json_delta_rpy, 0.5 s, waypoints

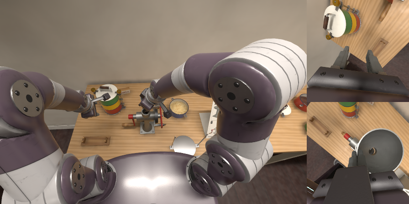R 364 17 330, 33 27 -90, 77 -63 9, 6. L 371 268 300, 41 11 -90, -88 -19 -43, 48. Base. Head -3 56. Camera 13 -3 865, 56 -3 -83, -5 -100 0

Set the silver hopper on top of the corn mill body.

{"right": {"position": {"x": -11.5, "y": 22.4, "z": 3.2}, "rotation": {"roll": -0.1, "pitch": -0.2, "yaw": 0.0}, "grip": 0.00}, "left": {"position": {"x": 0.2, "y": -0.7, "z": 0.1}, "rotation": {"roll": -0.2, "pitch": -0.2, "yaw": 0.1}}, "base": {"forward": -0.1, "left": 0.4, "turn_left": 0.0}, "head": {"pan": -0.5, "tilt": 0.0}}
